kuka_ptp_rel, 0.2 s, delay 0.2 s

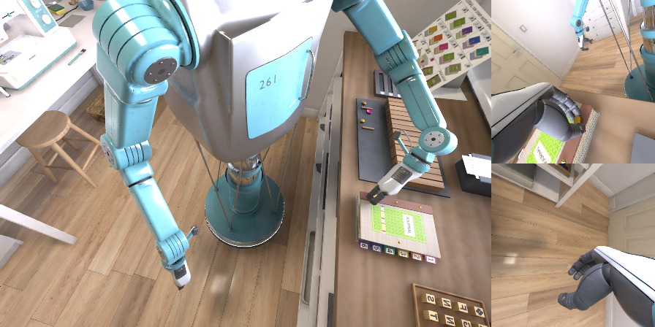R joints -22 18 7 79 2 -48 7, 145 -444 619, -51 -20 -84, 86 -24 -46, 40, tips 15 19 125, 21 74 125, 4 75 126. L joints 43 36 -60 76 86 -59 -68, 440 164 810, -1 2 -100, -2 100 2, 17, tips 16 -31 124, 24 -62 126, 6 -63 125. Torso joints 381. Base. Camera 396 -347 1464, -41 37 -84, 67 74 0

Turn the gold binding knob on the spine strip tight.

R: PTP_REL {A1 0.08, A2 -0.05, A3 -0.03, A4 -0.20, A5 -0.09, A6 0.12, A7 0.02}
R: GRIP(40.5)
L: PTP_REL {A1 -8.49, A2 -1.38, A3 6.47, A4 7.85, A5 -24.29, A6 -0.28, A7 30.66}
L: GRIP(17.2)
